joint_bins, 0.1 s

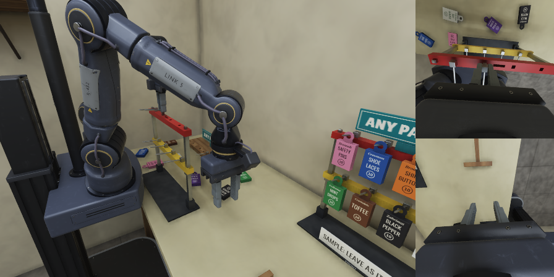R joints 22 7 -27 102 -12 58 -136, 292 -510 224, 0 0 -100, -100 -5 0, 40. L joints -56 23 0 95 -12 79 63, 292 -60 351, 1 0 -100, 6 -100 0, 13. Torso joints 511. Base. Camera 49 -870 559, 44 81 -38, 87 -49 -2

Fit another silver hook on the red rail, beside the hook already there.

128 128 128 128 128 128 128 93 128 128 128 129 128 127 128 0 128 128 128 128
